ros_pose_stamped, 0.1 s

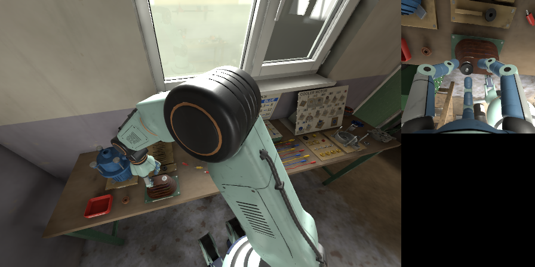R 402 258 858, 1 0 -100, -58 -81 -1, 41, tips 0 -28 147, 24 14 146, -24 14 147. Base. Head -26 46. Camera 51 175 1428, 63 -30 -72, -44 -90 0
pose: {position: {x: 0.4023, y: 0.2580, z: 0.8579}, orientation: {x: -0.952, y: 0.306, z: -0.005, w: 0.004}}
gripper: {position: 0.0405}
thumb: {thumb_x: 0.0000, thumb_y: -0.0283, thumb_z: 0.1466}
index: {index_x: 0.0244, index_y: 0.0145, index_z: 0.1463}
middle: {middle_x: -0.0243, middle_y: 0.0142, middle_z: 0.1468}
base: {forward: 0.0000, left: 0.0000, turn_left: 0.000}
head: {pan: -0.451, tilt: 0.800}

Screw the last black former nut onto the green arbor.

pose: {position: {x: 0.4201, y: 0.2447, z: 0.8660}, orientation: {x: -0.978, y: 0.206, z: -0.005, w: 0.002}}
thumb: {thumb_x: 0.0000, thumb_y: -0.0284, thumb_z: 0.1465}
index: {index_x: 0.0243, index_y: 0.0144, index_z: 0.1463}
middle: {middle_x: -0.0243, middle_y: 0.0141, middle_z: 0.1467}
